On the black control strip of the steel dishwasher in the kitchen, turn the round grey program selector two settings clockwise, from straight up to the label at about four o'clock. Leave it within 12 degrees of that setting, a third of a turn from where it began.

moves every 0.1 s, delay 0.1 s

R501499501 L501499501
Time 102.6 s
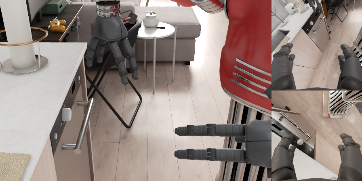C529 R486593445500600500569500428126t518426647i518574647m482574647r482426647e486547526 L537590359443553562582542540126t518574647i518426647m482426647r482574647e638606315

R499505498499501500500t500504500i500496500m500496500r500504500
R496515492499504499500t500507500i500493500m500493500r500507500
R494527485499507499500t500510500i500491500m500491500r500509500 L501498500
R493538478498509499500t500510500i500490500m500490500r500510500
R493545475496510501500t500508500i500490500m500490500r500510500
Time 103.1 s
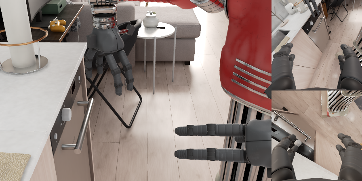C529 R484602440501600499564498423114t518435647i518565647m482565647r482435647e484555523 L537590359443553562582542540126t518574647i518426647m482426647r482574647e638606315

R494546476495511504500t500506500i500489500m500489500r500511500
R495545479494513507500t500505500i500489500m500489500r500511500
R495541482492514509500t500506500i500489500m500489500r500511500
R495537486491514511500t500507500i500489500m500489500r500511500
R495532491491514512500t500508500i500489500m500489500r500511500
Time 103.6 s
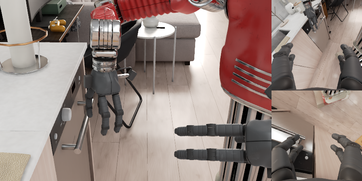C529 R480626428491599489545494411086t518446647i518548647m482548647r482452647e484573517 L537590359443553562582542540126t518574647i518426647m482426647r482574647e638606315

R495526494491513512500t500508500i500489500m500489500r500511500
R496523496491513512500t500508500i500489500m500489500r500511500
R497521498491512513500t500508500i500495500m500495500r500505500
R497518501491511514500t500508500i500495500m500495500r500505500
R497514503492510515500t500509500i500496500m500496500r500504500
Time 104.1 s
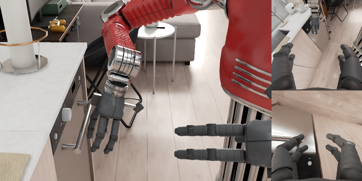C529 R476640425465591479525487404059t518459647i518534647m482534647r482466647e489581519 L537590359443553562582541540126t518574647i518426647m482426647r482574647e638606315

R498510504492509515500t500505500
R499508506493509516500t500505500
R499505508494508516500t500503499i500495499m500495499r500505499
R499501509494507516500t500507499i500490498m500490498r500510498
R499498511495507518500t500502500i500501500m500501500r500499500
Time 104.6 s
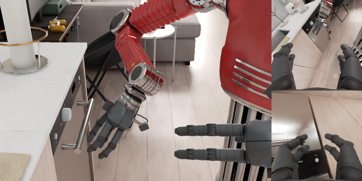C529 R474645428438575476514480403045t518468647i518529647m482529647r482471647e496588522 L537590359443553562582541540126t518574647i518426647m482426647r482574647e638606315

R499496513496508518500i500504500m500504500r500496500
R499494515496508518500
R499492516497508519500i500502500m500502500r500498500
R499490517497507519500
R498489518497508518500
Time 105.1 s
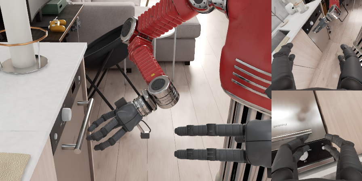C529 R473642435415549482507476403045t518470647i518530646m482530646r482470646e505595524 L537590359443553562582542540126t518574647i518426647m482426647r482574647e638606315

R498489518498508518500
R498489519498508518500
R498489519498508518500
R498490518498508517500
R499492515498508516500
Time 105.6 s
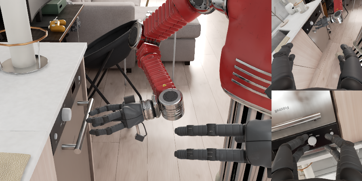C529 R471636445402518494501474403045t518470647i518530646m482530646r482470646e512600526 L537590359443553562582542540126t518574647i518426647m482426647r482574647e638606315

R500493512499507513500e514513497
R502495508500505509500e514511498
R502496505500503505500e510508499
hold
R501499500500500501500
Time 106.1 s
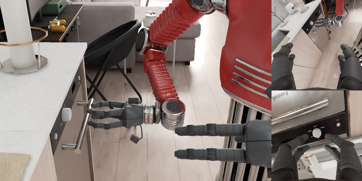C529 R471633450400500503497473404045t518470647i518530646m482530646r482470646e518605525 L537590359443553562582541540126t518574647i518426647m482426647r482574647e638606315

hold
hold
R495498501
R486499501e503500501
R476499501e501499501
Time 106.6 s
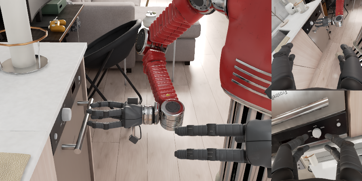C529 R469633450400500503498473404045t518470647i518530646m482530646r482470646e518605525 L537590359443553562582542540126t518574647i518426647m482426647r482574647e638606315

R470499501t500501500
R469498501t500504500i500497500m500497500r500503500
R474499501t500505500i500495500m500495500r500505500
R482498501t500505500
R488498501t500505500i500496500m500496500r500504500
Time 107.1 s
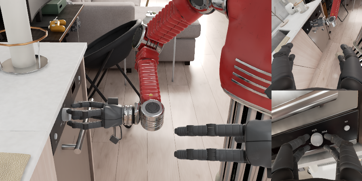C529 R455634451400500503497473404037t518474647i518527646m482527646r482473646e515603525 L537590359443553562582542540126t518574647i518426647m482426647r482574647e638606315

R493499500t500505500i500496500m500496500r500504500
Rt500505500i500496500m500496500r500504500
Rt500505500i500496500m500496500r500504500
Rt500505500i500496500m500496500r500504500
Rt500505500i500496500m500496500r500504500
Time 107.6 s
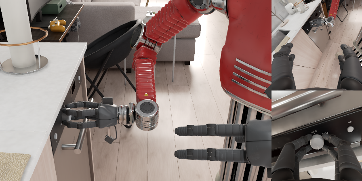C529 R452634451400500503498473404024t518482647i518521646m482521646r482479646e513602525 L537590359443553562582542540126t518574647i518426647m482426647r482574647e638606315

Rt500500499i500496500m500496500r500504500
Rt500499499i500501500m500496500r500504500
Ri500501500m500501500r500504500
R501498501i500499500m500499500r500499500
Rt500510497i500485495m500485495r500513495
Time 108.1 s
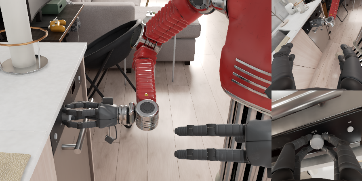C529 R452634451400500503498473404023t518481646i518520647m482519647r482483647e513602525 L537590359443553562582542540126t518574647i518426647m482426647r482574647e638606315

Rt500517493i500475489m500475489r500523489
Rt500517492i500475488m500475488r500523489
Rt500516493i500476489m500477489r500521490
Rt500518492i500473488m500475488r500524489
Rt499521490i500469484m500471484r500528485
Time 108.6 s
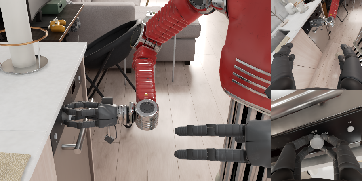C529 R452633451400500503498473404017t519484646i518517646m482515646r482486645e513602525 L537590359443553562582542540126t518574647i518426647m482426647r482574647e638606315

R502499501493500500500t499522489i500467483m500469483r500530484
R502499501483500500500t499522489
R502499501470500501500
R502499501458500501500
R502499501452500501500e511508500
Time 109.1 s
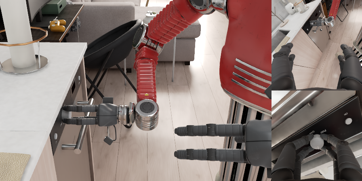C529 R452634451400500502498444417017t519485645i518517646m482515646r482486645e515603526 L537590359443553562582541540126t518574647i518426647m482426647r482574647e638606315

R502499501450500501500
R502498501450500501500
R502498501449500501500
R502499501449500501500e515509498
R502499501449500501500
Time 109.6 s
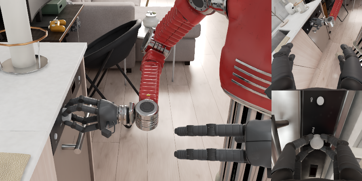C529 R452634451400500503500400494017t519485645i518517646m482515646r482486645e523607526 L537590359443553562582541540126t518574647i518426647m482426647r482574647e638606315

R502499500453500501500
R502498501455500501500e513508497
R502498501462500501500
R502498501473500501500
R502498501484500501500
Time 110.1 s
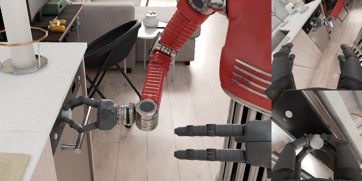C529 R452634451400500503502425566017t519485645i518517646m482514646r482486645e530610526 L537590359443553562582541540126t518574647i518426647m482426647r482574647e638606315

hold
hold
Ri501469484m501471485r501528485
Rt499511496i500484494m500485494r500514494
Rt500499500i500499500m500499500r500501500
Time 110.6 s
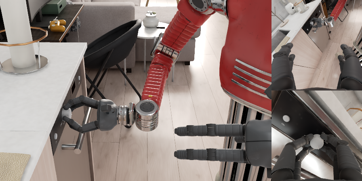C529 R452634451400500503502431572017t519485645i518517646m482514646r482486645e532611526 L537590359443553562582541540126t518574647i518426647m482426647r482574647e638606315

Ri500501500m500501500r500499500
hold
Rt500500499i500501499m500501499r500500499
Ri500501500r500499500
Rt500496500i500505500m500506500r500494500
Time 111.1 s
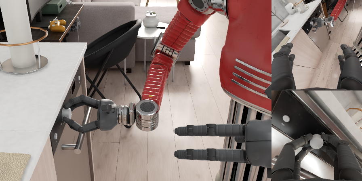C529 R452634451400500503502431572022t520481646i518519646m482517646r482484646e532611526 L537590359443553562582542540126t518574647i518426647m482426647r482574647e638606315

Rt499492500i500509500m500510500r500490500
Rt499491501m500508501r500489501
Rt499496501i500503501r500495501
hold
Rt500499500i500501500m500502500r500499500
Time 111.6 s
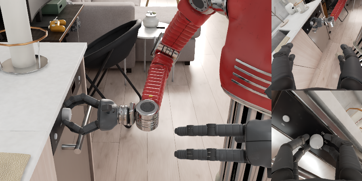C529 R452634451400500503502431572038t519473647i518527647m482526646r482473647e532611526 L537590359443553562582542540126t518574647i518426647m482426647r482574647e638606315

R505499500t500496500i500504500m500506500r500496500
R513499500t500494500i500506500m500507500r500494500
R526498500
R537498500e516502502
R544499500e519503502
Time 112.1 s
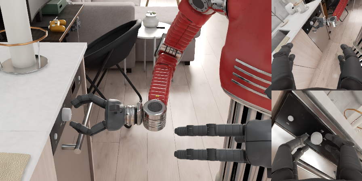C529 R460634451400500503502431572049t519468647i518532647m482532646r482468647e535611526 L537590359443553562582542540126t518574647i518426647m482426647r482574647e638606315

R545498499r500499500
R539498499
R528498499
R516499500
R507499500
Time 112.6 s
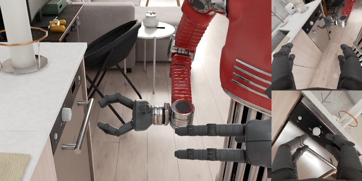C529 R479634450400500503502431572049t519467647i518533647m482533646r482467647e546612528 L537590359443553562582542540126t518574647i518426647m482426647r482574647e638606315

R502499501500500500500
hold
hold
hold
R501498500
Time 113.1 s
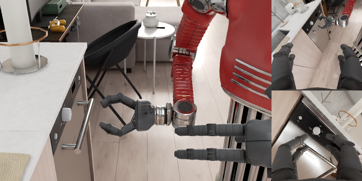C529 R479634450400500503502431572049t519467647i518533647m482533646r482467647e547612528 L537590359443553562582542540126t518574647i518426647m482426647r482574647e638606315

R501497501
hold
hold
hold
hold
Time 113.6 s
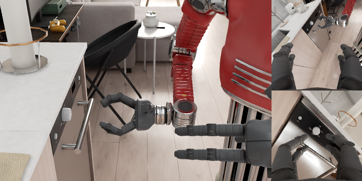C529 R479634450400500503502431572049t519467647i518533647m482533646r482467647e547612528 L537590359443553562582542540126t518574647i518426647m482426647r482574647e638606315

hold
hold
hold
hold
hold
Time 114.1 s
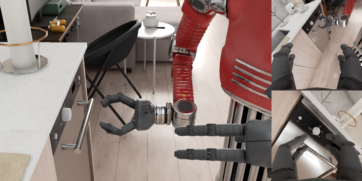C529 R479634450400500503502431572049t519467647i518533647m482533646r482467647e547612528 L537590359443553562582542540126t518574647i518426647m482426647r482574647e638606315

hold
hold
hold
hold
hold
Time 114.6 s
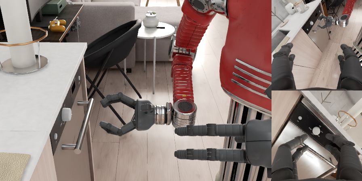C529 R479634450400500503502431572049t519467647i518533647m482533646r482467647e547612528 L537590359443553562582542540126t518574647i518426647m482426647r482574647e638606315

hold
hold
hold
hold
hold
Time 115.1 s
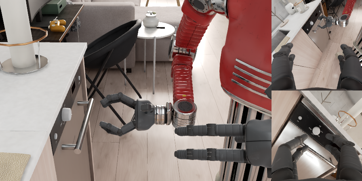C529 R479634450400500503502431572049t519467647i518533647m482533646r482467647e547612528 L537590359443553562582542540126t518574647i518426647m482426647r482574647e638606315

done
